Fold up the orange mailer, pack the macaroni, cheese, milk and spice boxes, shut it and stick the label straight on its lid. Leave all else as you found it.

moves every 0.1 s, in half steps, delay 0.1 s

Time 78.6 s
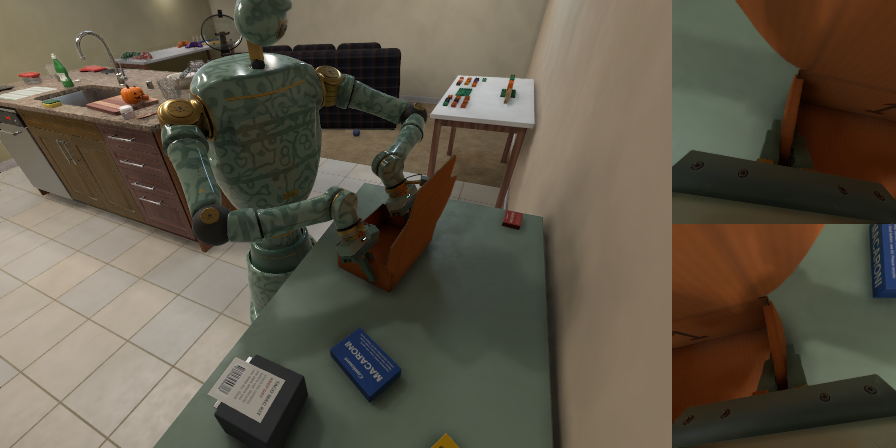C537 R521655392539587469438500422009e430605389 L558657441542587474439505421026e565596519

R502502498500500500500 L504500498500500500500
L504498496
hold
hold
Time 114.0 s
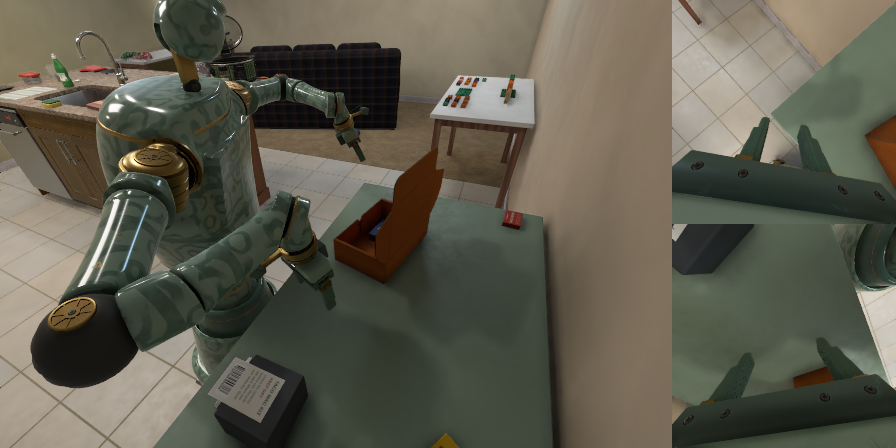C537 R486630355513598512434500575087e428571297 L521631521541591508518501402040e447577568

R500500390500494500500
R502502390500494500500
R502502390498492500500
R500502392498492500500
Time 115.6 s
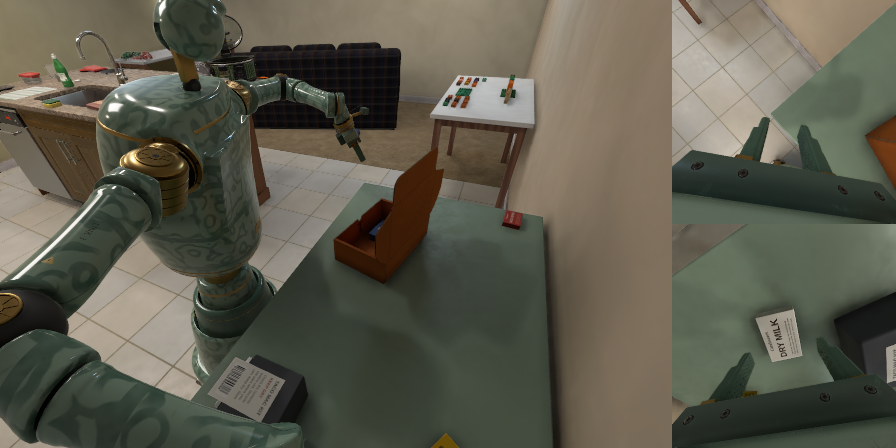C537 R486648281511598514423500563087e416568296 L521631521541591508518501402040e447577568

hold
R500500502
hold
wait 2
R500500502
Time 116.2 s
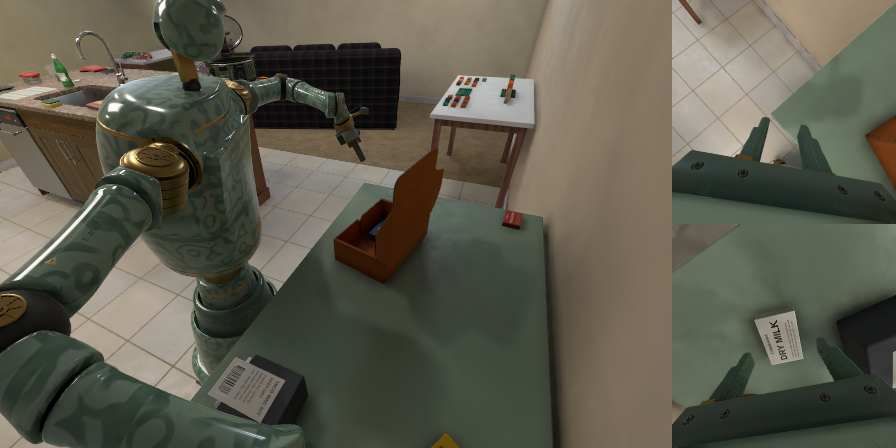C537 R486648281511598513423500563087e416568296 L521631521541591508518501402040e448577568

hold
hold
hold
R504530502
R508560502500502500491
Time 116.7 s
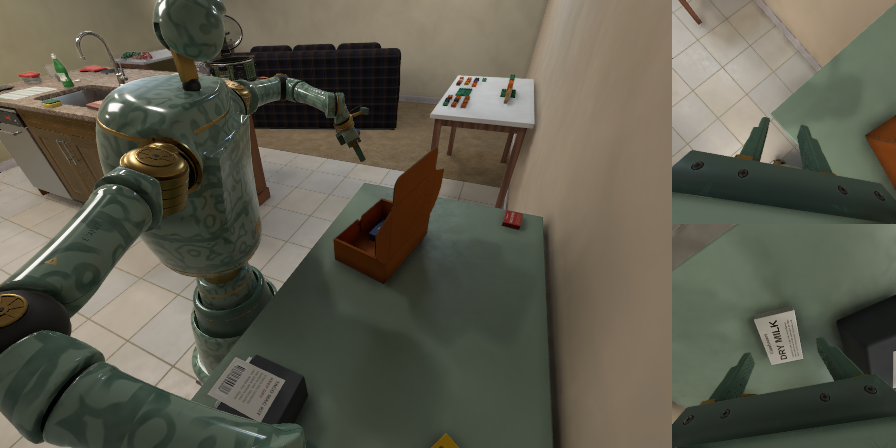C537 R487648282511598513423500563087e417569296 L521631521541591508518501402040e448576568

R506554500
R500532500500500500474
R498514500
R498508500
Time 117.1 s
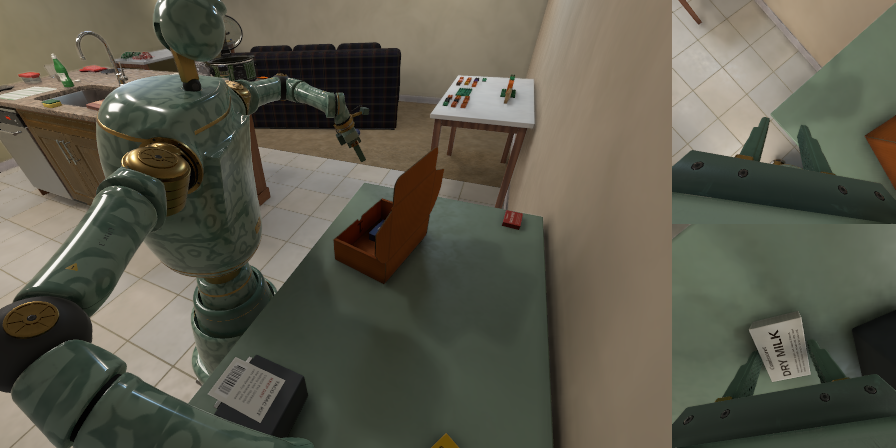C537 R488658282511598514423500564058e421571296 L521631521541591508518501402040e448576568

hold
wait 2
R498500500500500500497
R498496500
R500480500
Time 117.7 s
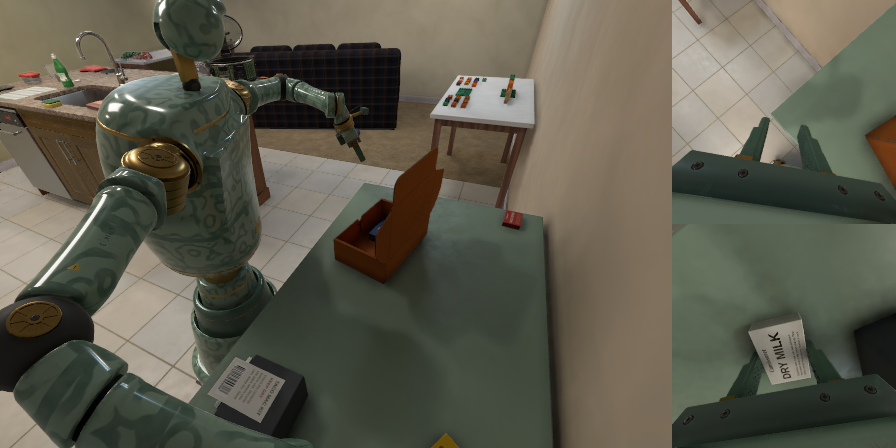C537 R488659282511598513423500564057e421571296 L521631521541591508518501402040e448577568

R500458500
R500430500
R500406502
R501396510500504500500
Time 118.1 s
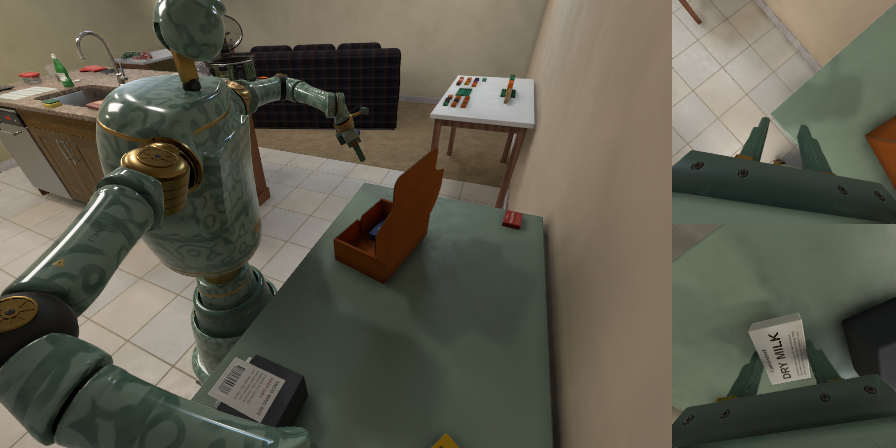C537 R488642282511598513423500564057e416568296 L521631521541591508518501402040e448577568

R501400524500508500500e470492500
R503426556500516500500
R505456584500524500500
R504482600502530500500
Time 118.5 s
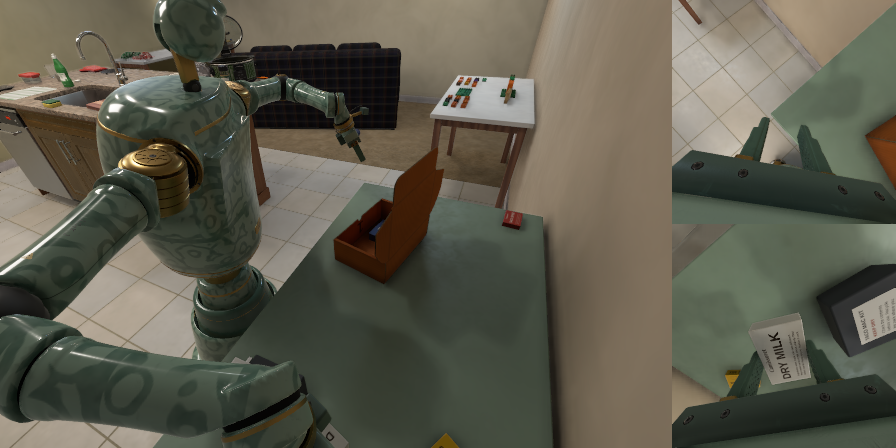C537 R488629293513599511431501572057e410566296 L521631521541591508518501402040e448577568

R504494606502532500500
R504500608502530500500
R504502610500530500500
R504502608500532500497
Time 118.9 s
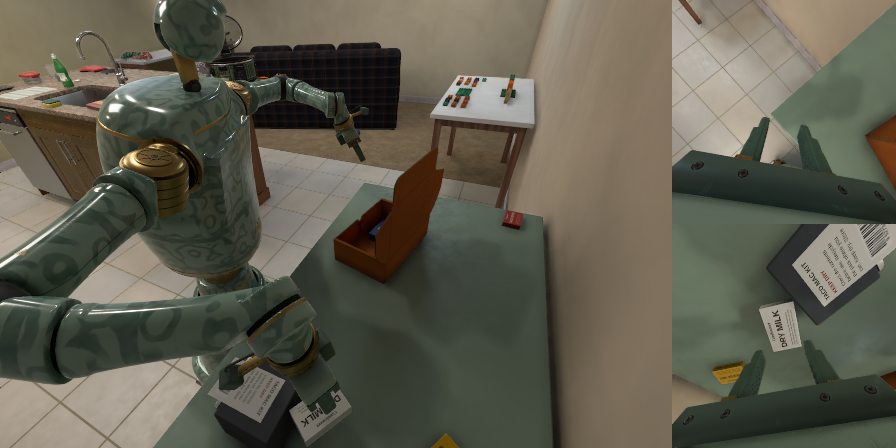C537 R489629315515599508449501586054e410565296 L521631521541591508518501402040e448577568

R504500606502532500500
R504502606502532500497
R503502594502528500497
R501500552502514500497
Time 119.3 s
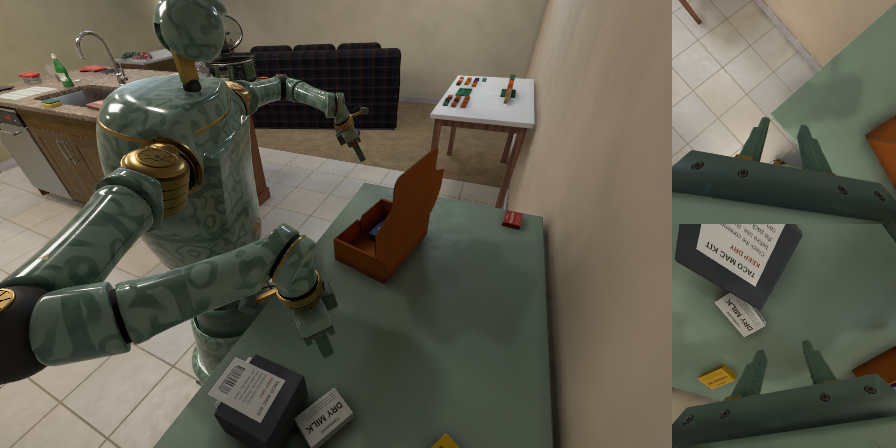C537 R490629337517598505470501595048e420568296 L521631521541591508518501402040e448577568

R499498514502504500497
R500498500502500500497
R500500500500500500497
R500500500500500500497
